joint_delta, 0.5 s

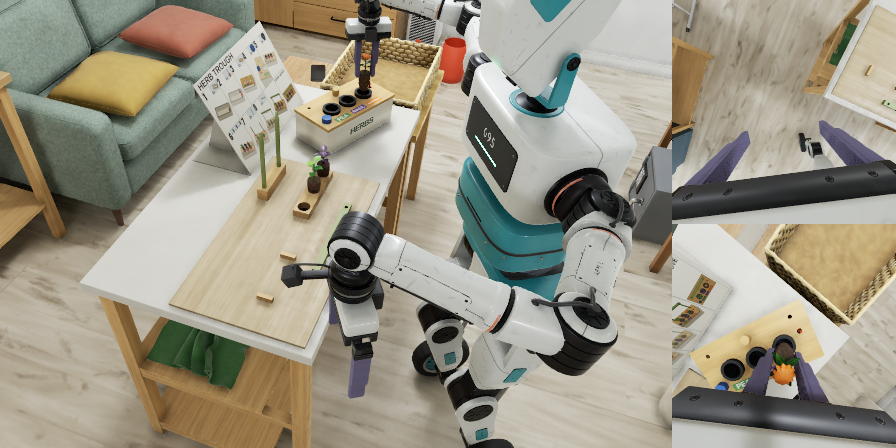R joints 95 112 -89 81 -93 96 -119, 194 -707 980, 0 0 -100, -100 3 0, 36. L joints 106 52 -91 84 -81 103 -146, 504 327 1088, 0 0 -100, 0 -100 0, 128. Torso joints 394. Base. Camera 660 810 1874, -18 -69 -70, -98 22 4

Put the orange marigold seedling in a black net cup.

R514502403499508416501497 B500500500
